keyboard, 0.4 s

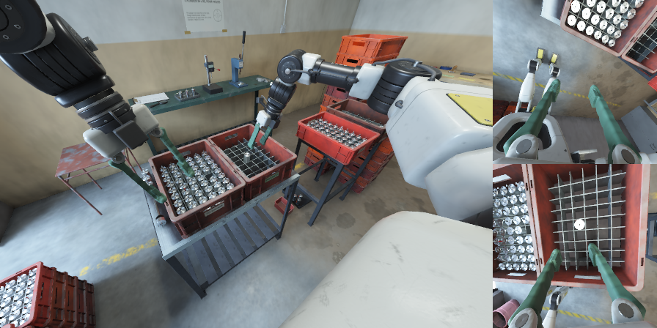R 50 428 618, -30 95 10, 75 17 63, 58. L -162 275 243, 34 94 -3, 63 -20 75, 62. Camera 650, 0 67 74, 100 0 0

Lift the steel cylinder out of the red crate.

R> a37 f32 w46 k1 e3 l9 L> a8 f14 w34 k2 q8 l11 x4
